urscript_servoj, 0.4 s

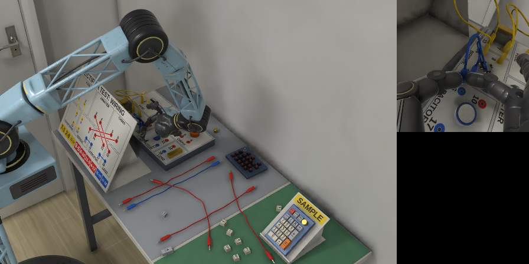R joints 21 60 11 100 40 67 -75, 609 74 80, -32 80 -51, 89 44 13, 3, tips 0 -13 158, 30 93 177, 0 13 162, -30 94 176. Torso joints 580. Base. Camera -204 -1207 1358, 49 58 -65, 76 -64 1
servoj([0.3744, 1.0470, 0.1913, 1.7477, 0.6936, 1.1628, -1.3077])
rq_move(250)
set_thumb([0.000, -0.013, 0.158])
set_index([0.030, 0.093, 0.177])
set_middle([0.000, 0.013, 0.162])
set_ring([-0.030, 0.094, 0.176])
set_torso([0.580])
set_base([0.000, 0.000, 0.0000])

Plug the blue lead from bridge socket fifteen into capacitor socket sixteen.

servoj([0.3937, 1.0739, 0.1983, 1.7216, 0.6912, 1.1866, -1.3279])
rq_move(255)
set_thumb([0.000, -0.003, 0.151])
set_middle([0.000, -0.002, 0.153])
set_base([0.000, 0.000, 0.0001])
